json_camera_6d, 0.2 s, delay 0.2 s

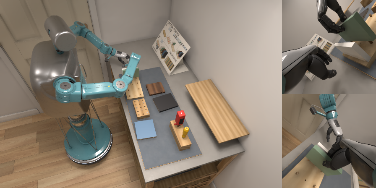R -82 -190 1559, -1 65 76, -24 -74 63, 10, tips 16 34 125, 21 60 125, 4 59 125. L -119 -268 1682, 39 51 77, -92 15 36, 30, tips 15 -24 124, 21 -69 125, 4 -69 126. Base. Camera 1219, 0 -63 -78
{"right": {"position": [-0.082, -0.190, 1.559], "rotation": [-0.971, 0.177, -0.160, -0.239, -0.735, 0.634], "gripper": 0.010, "thumb": [0.016, 0.034, 0.125], "index": [0.021, 0.060, 0.125], "middle": [0.004, 0.059, 0.125]}, "left": {"position": [-0.119, -0.268, 1.682], "rotation": [-0.067, 0.844, -0.532, -0.920, 0.154, 0.361], "gripper": 0.030, "thumb": [0.015, -0.024, 0.124], "index": [0.021, -0.069, 0.125], "middle": [0.004, -0.069, 0.126]}, "base": [0.000, 0.000, 0.000]}

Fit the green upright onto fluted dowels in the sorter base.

{"right": {"position": [-0.080, -0.183, 1.567], "rotation": [-0.971, 0.183, -0.153, -0.238, -0.734, 0.636], "gripper": 0.000, "thumb": [0.016, 0.054, 0.118], "index": [0.020, 0.047, 0.120], "middle": [0.004, 0.048, 0.120]}, "left": {"position": [-0.119, -0.268, 1.682], "rotation": [-0.067, 0.844, -0.532, -0.920, 0.154, 0.361], "gripper": 0.030, "thumb": [0.015, -0.024, 0.124], "index": [0.021, -0.070, 0.125], "middle": [0.004, -0.069, 0.126]}, "base": [0.000, 0.000, 0.000]}
